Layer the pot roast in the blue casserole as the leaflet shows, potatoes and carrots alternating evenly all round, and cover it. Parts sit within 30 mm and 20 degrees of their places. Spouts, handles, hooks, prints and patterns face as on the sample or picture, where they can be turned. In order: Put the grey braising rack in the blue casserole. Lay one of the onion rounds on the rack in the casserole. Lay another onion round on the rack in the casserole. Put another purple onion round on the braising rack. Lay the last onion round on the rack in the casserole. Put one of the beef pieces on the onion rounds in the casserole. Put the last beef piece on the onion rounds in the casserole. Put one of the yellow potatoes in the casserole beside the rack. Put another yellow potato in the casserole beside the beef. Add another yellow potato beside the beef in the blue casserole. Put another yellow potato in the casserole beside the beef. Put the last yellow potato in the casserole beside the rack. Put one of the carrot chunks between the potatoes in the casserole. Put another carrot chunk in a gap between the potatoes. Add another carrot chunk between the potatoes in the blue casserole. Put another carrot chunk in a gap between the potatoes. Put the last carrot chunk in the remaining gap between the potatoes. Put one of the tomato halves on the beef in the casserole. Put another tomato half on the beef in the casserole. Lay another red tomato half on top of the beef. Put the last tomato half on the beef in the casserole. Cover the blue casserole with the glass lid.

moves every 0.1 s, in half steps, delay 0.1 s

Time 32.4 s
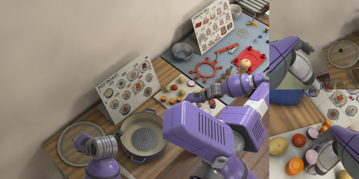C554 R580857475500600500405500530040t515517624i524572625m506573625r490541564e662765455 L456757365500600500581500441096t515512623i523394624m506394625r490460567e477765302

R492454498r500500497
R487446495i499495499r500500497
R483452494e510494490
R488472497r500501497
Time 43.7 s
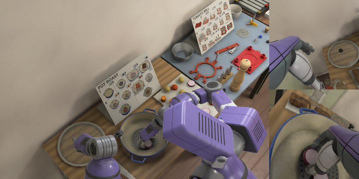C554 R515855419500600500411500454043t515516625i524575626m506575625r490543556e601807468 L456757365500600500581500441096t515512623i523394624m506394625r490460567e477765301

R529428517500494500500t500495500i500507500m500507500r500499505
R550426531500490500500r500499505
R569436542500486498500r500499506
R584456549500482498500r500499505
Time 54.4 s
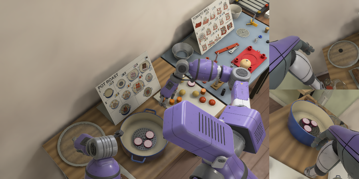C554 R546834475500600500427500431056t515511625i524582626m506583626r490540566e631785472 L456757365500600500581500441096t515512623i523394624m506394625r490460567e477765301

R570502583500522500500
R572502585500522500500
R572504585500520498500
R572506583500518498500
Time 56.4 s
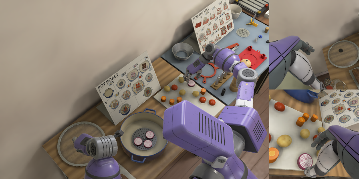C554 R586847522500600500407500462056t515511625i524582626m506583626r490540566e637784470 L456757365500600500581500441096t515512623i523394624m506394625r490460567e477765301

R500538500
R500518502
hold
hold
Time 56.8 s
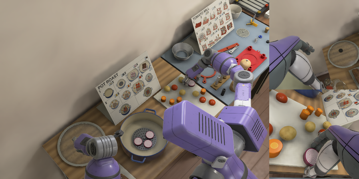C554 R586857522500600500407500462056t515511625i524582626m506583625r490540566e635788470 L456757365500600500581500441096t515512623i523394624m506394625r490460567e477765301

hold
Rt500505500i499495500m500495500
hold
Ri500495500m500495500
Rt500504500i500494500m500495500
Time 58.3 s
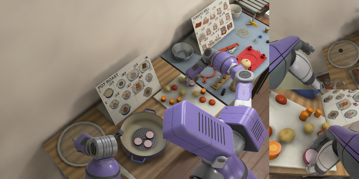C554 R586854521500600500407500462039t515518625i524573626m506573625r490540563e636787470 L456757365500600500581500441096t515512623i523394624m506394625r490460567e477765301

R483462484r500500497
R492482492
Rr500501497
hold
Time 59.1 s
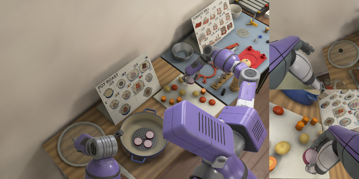C554 R583845518500600500407500462039t515518625i524573625m506572625r490541557e640782469 L456757365500600500581500441096t515512623i523394624m506394625r490460567e477765301

R435462431r499501499
R429468423
R425476422
R425484420
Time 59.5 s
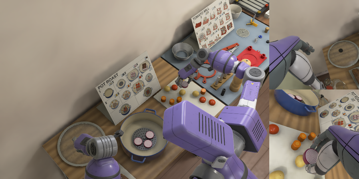C554 R569837503501600500407501462039t515519624i524573625m506572625r489543556e644779468 L456757365500600500581500441096t515512623i523394624m506394625r490460567e477765301

R423490420
R424494418e475508511
R424496418
R424496418
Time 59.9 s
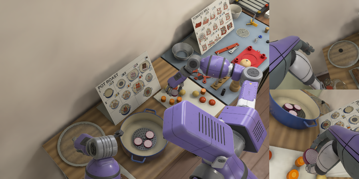C554 R552834486501600500407500462039t515519624i524573625m506572625r489543556e640780469 L456757365500600500581500441096t515512623i523394624m506394625r490460567e477765301

R426500418
R424500418
R424502418
R424504418e430524511
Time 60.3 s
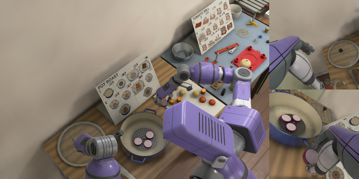C554 R536834468501600500407500462039t515519624i524573625m506572625r489543556e630785472 L456757365500600500581500441096t515512623i523394624m506394625r490460567e477765301

R425508420e425522508
R424516418
R427528421
R432546426
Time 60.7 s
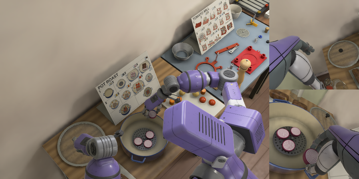C554 R520836450501600500407500462039t515519624i524573625m506572625r489543556e614791474 L456757365500600500581500441096t515512623i523394624m506394625r490460567e477765301

R442564436
R459572454
R477572475
R490558488e490522490
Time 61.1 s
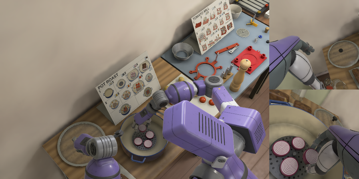C554 R507848437501600499407500462039t515519624i524573625m506572625r489543556e599800471 L456757365500600500581500441096t515512623i523394624m506394625r490460567e477765301

R497538495
R498516500
R500506500
hold
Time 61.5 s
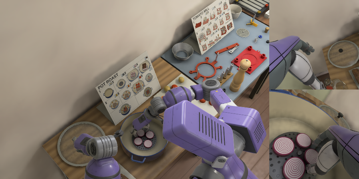C554 R506857435500600499407500462039t515519624i524573625m506572625r489543556e597804469 L456757365500600500581500441096t515512623i523394624m506394625r490460567e477765301

hold
Rt500506499i500496499m500497499
Rt500502500i500499500m500499500
Rt500499500i500501500m500501500
Rt500499500i500502500m500502500
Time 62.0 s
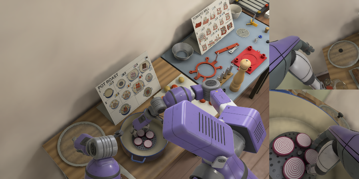C554 R506857435500600499407500462041t515517624i524573626m506573625r489543556e598804469 L456757365500600500581500441096t515512623i523394624m506394625r490460567e477765301

Rt500499500i500502500m500502500
Rt500498500i500502500m500503500
Rt500497500i500503500m500503500
Ri500503500m500503500
Rt500499500i500503500m500503500r500498505
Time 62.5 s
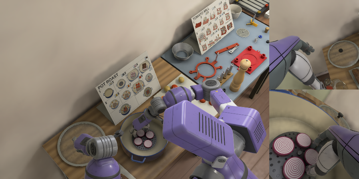C554 R506857435500600499407500462047t515515624i524577625m506577625r489543556e598804469 L456757365500600500581500441096t515512623i523394624m506394625r490460567e477765301

Rr501497506
R500498500m500501500r501497507
R500484498r500499505
R497466495r500500504
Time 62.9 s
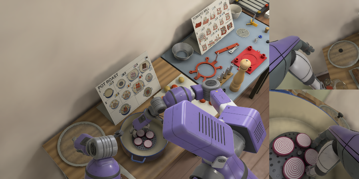C554 R506857435500600499407500462050t515514624i524579625m506579625r490540563e598804469 L456757365500600500581500441096t515512623i523394624m506394625r490460567e477765301

R490446488500498500500
R484430478500494500500
R468426460500490500500
R455434445500486500500
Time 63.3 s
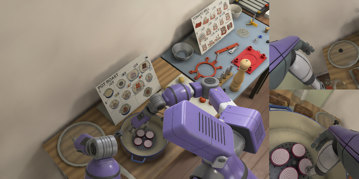C554 R504846433500600499408500460050t514514624i524579625m506579625r490540566e595800470 L456757365500600500581500441096t515512623i523394624m506394625r490460567e477765301

R443450430500482500500e416482480
R437466423500480500500e410486470
R433482420500478500500e407492459
R433492420500476500500
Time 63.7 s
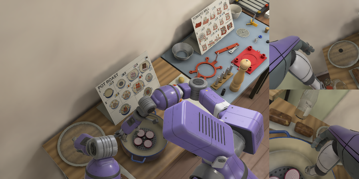C554 R493835419500600500414500450050t514514624i524579625m506579625r490540566e578797466 L456757365500600500581500441096t515512623i523394624m506394625r490460567e477765301

R434498418500476500500
R433500420500476502500
R434502418500478502500
R438504425500482502500
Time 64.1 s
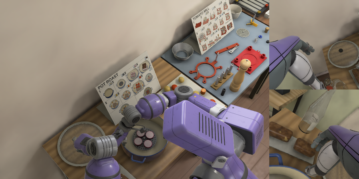C554 R478834401501600499424500435050t515514624i524579625m506579625r490540566e559796454 L456757365500600500581500441096t515512623i523394624m506394625r490460567e477765301

R450508438500486502500
R465510455500490502500
R482506480
hold
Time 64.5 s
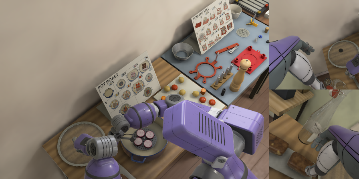C554 R467836387500600499432500426050t515514624i524579625m506579625r490540566e547796440 L456757365500600500581500441096t515512623i523394624m506394625r490460567e477765301

R500500500
hold
R500504502t500498500i500503500m500503500
R499524504502500500500t500496500i500505500m500505500e502504502
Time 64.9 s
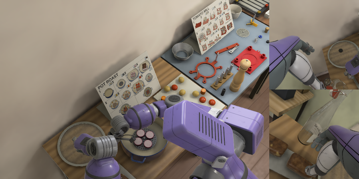C554 R466836387500600499432499426050t515514624i524579625m506579625r490540566e547796439 L456757365500600500581500441096t515512623i523394624m506394625r490460567e477765301

R501548506i500504500e504516499
R501568506e508528493
R499572504
R500560500
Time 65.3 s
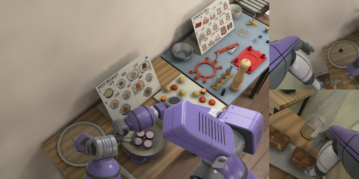C554 R466847388500600500432500426058t514511624i524584625m506584625r490540566e548799439 L456757365500600500581500441096t515512623i523394624m506394625r490460567e477765301

R500540500
R500518500
hold
hold
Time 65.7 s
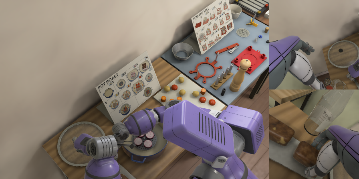C554 R466854388500600500432500426058t514510624i524584625m506584625r490540566e548804437 L456757365500600500581500441096t515512623i523394624m506394625r490460567e477765301

Rt501504500i500497500m500497500
Rt501506500i500495500m500495500
Ri500495500m500495500
Rt500505500i500495500m500495500
Ri500495500m500495500
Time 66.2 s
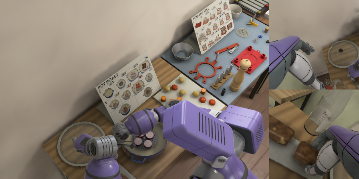C554 R466854388500600500432500426048t515516624i524579626m506579625r490540566e549804437 L456757365500600500581500441096t515512623i523394624m506394625r490460567e477765301

Rt500503500i500495500m500495500
Rt500499500i500499500m500495500
Rt500501500i500499500m500499500
Rt500507499i499497499m500498499r500501499
Rt501513498i499494499m500497498r500500497
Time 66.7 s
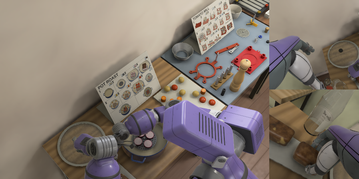C554 R466854388500600500432500426043t515516624i524575625m506574625r490540565e549804437 L456757365500600500581500441096t515512623i523394624m506394625r490460567e477765301

R500496500t501514498i499494499m500495498
R502474502i500493499m500494499r500500497
R503452503500502500500i500492499r500500497
R509444506500504498500
R513450507500506498500i499493499r500500497
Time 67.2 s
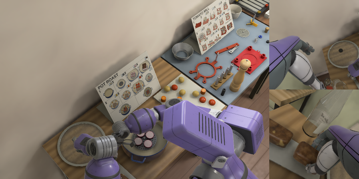C554 R467849389500600500432500427040t515519624i524574625m507574625r490540561e549802439 L456757365500600500581500441096t515512623i523394624m506394625r490460567e477765301

R509468506
Rt501512498r500501497
R500498500
hold
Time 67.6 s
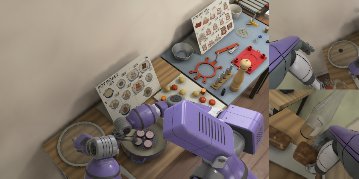C554 R469842390500600500430501429040t515519624i524574625m507574625r490540558e549799442 L456757365500600500581500441096t515512623i523394624m506394625r490460567e477765301

R502494500r500501499
R514478509500506502500
R530458523500514502500
R549452537500526500500r500501499e541480558
